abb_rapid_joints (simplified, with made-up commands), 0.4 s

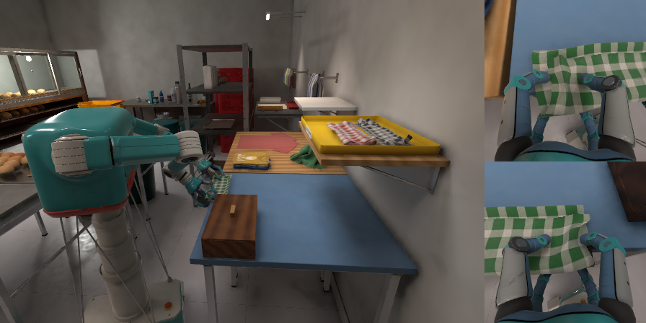R joints 92 4 -108 95 -130 93 98, 429 -12 -7, 69 -28 -67, -71 -48 -52, 60, tips 0 -37 123, 37 0 123, 0 37 123, -36 0 123. L joints 41 54 -61 115 -154 47 10, 493 163 -6, 62 -39 -68, 13 -81 58, 60, tips 0 37 123, 39 0 123, 0 -37 123, -37 0 123. Torso joints 405. Base. Camera 317 -996 567, 24 89 -38, 96 -27 -2
T_ROB_R: MoveAbsJ [92.0,3.8,-108.3,94.9,-130.4,93.0,98.2], v10, fine, tool0;
T_ROB_R: g_MoveTo 60.4;
T_ROB_R: Set_thumb [0.0,-37.2,123.0];
T_ROB_R: Set_index [37.5,0.0,123.3];
T_ROB_R: Set_middle [0.0,36.6,123.1];
T_ROB_R: Set_ring [-36.4,0.0,123.4];
T_ROB_L: MoveAbsJ [40.6,53.6,-61.1,115.1,-154.3,47.1,9.8], v10, fine, tool0;
T_ROB_L: g_MoveTo 60.1;
T_ROB_L: Set_thumb [0.0,36.9,123.0];
T_ROB_L: Set_index [38.7,0.0,123.3];
T_ROB_L: Set_middle [0.0,-36.6,123.3];
T_ROB_L: Set_ring [-36.6,0.0,123.3];
Set_torso [405.0];
Set_base [0.0,0.0,0.0];

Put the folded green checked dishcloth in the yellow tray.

T_ROB_R: MoveAbsJ [93.0,4.6,-107.3,96.1,-129.6,93.5,97.9], v30, fine, tool0;
T_ROB_R: g_MoveTo 50.2;
T_ROB_R: Set_thumb [0.0,-32.7,123.1];
T_ROB_R: Set_index [32.4,0.0,123.3];
T_ROB_R: Set_middle [0.0,32.1,123.1];
T_ROB_R: Set_ring [-31.4,0.0,123.4];
T_ROB_L: MoveAbsJ [41.4,54.3,-60.7,116.1,-152.8,48.0,9.8], v20, fine, tool0;
T_ROB_L: g_MoveTo 49.9;
T_ROB_L: Set_thumb [0.0,31.4,123.0];
T_ROB_L: Set_index [31.9,0.0,123.2];
T_ROB_L: Set_middle [0.0,-32.1,123.3];
T_ROB_L: Set_ring [-31.6,0.0,123.3];
